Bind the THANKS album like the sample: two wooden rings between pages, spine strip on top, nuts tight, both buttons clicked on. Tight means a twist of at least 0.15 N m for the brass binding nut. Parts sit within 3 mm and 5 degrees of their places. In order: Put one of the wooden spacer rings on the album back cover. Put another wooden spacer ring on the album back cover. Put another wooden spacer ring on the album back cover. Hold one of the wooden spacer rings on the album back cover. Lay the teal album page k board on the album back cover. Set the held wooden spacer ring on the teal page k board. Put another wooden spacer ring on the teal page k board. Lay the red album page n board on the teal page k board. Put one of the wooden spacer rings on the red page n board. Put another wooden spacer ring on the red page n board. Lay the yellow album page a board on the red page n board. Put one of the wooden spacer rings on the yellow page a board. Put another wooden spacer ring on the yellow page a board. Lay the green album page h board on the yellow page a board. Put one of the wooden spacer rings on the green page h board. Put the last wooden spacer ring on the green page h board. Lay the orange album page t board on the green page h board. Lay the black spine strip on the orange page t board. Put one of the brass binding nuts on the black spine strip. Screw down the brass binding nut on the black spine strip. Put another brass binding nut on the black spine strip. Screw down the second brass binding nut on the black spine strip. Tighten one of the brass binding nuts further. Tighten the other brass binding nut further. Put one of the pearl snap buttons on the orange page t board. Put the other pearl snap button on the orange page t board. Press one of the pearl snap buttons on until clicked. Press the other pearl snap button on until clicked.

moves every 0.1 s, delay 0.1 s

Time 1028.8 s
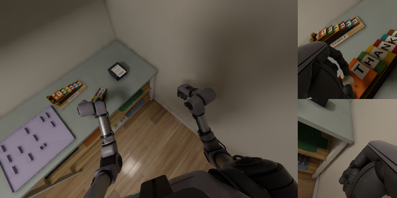C569 R554658318500600500456500590000t521544580i520548625m505543575r489540566l473537560e589648230 L398675301500600500587500450007t515470608i522440609m505455565r488459558l472461552e454647218 E483569

hold
L500509499
L499517499
L500517498
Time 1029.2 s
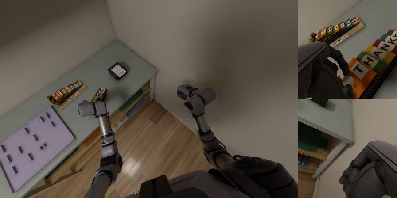C569 R554658319500600500456500590000t521544580i520548625m505543575r489540566l473537560e589648230 L398678301500600500587500450007t515470608i522440609m505455565r488459558l472461552e454648217 E483569

L500510500
hold
hold
L500500500
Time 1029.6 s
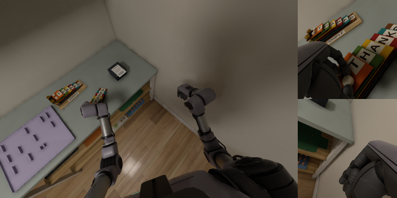C569 R554658318500600500456500590000t521544580i520548625m505543575r489540566l473537560e589648230 L398681301500600500587500450007t515470608i522440609m505455565r488459558l472461552e454648216 E483569

hold
hold
Lt501498500i500502499
Lt500499500i500501500
Lt500501500i500499500
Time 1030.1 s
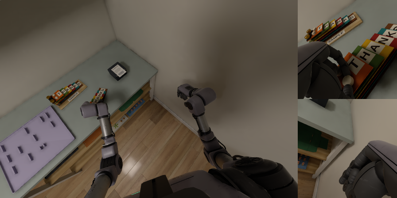C569 R554658318500600500456500590000t521544580i520548625m505543575r489540566l473537560e589648230 L398681301500600500587500450007t515470608i522440609m505455565r488459558l472461552e454648216 E483569

hold
Lt500501500i500499500
Lt500501500i500499500
Lt500504500i500496500
Lt500503500i500497500
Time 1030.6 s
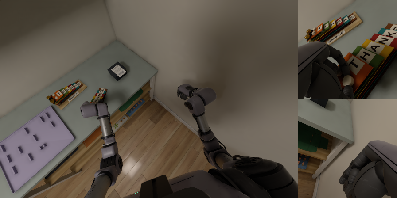C569 R554658318500600500456500590000t521544580i520548625m505543575r489540566l473537560e589648230 L398681301500600500587500450010t515471608i522438610m505455565r488459558l472461552e454648216 E483569

Lt500501500i500497500m500501503r500501502l500501502
Lm500501505r500501505l500501504
Lt501499500m500500506r500501506l500501505
L500499500m500500506r500500505l500501505
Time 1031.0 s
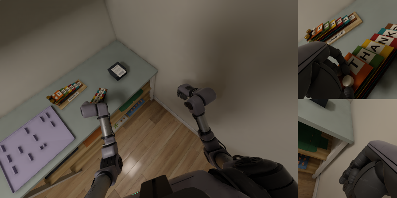C569 R554658318500600500456500590000t521544580i520548625m505543575r489540566l473537560e589648230 L398681301500600500587500450013t515473608i523435610m505456569r489460561l473462555e454648216 E483569

L500498500r500500504
L500495500
L500487500m500500501
L500474500
